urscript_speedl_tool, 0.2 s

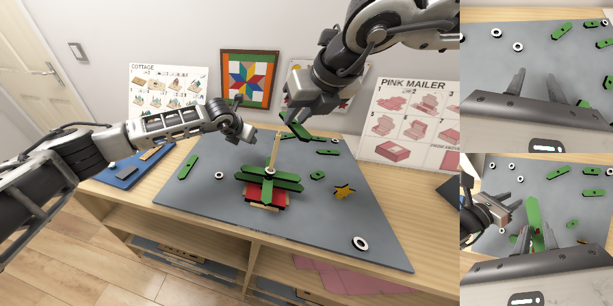R 157 169 337, -6 87 50, 99 0 11, 25. L 64 311 464, 44 71 55, 79 0 -62, 44. Base. Head 1 39. Camera 400, 0 63 77, 100 0 0

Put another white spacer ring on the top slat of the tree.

speedl(in_tool([-0.022, -0.073, -0.109, -0.35, 0.02, 0.59]), a=5) # right
rq_move(255) # right
speedl(in_tool([0.081, -0.112, 0.172, 0.15, -0.02, -0.16]), a=5) # left
rq_move(153) # left
set_base([0.000, 0.000, 0.00])
set_head([0.00, 0.00])
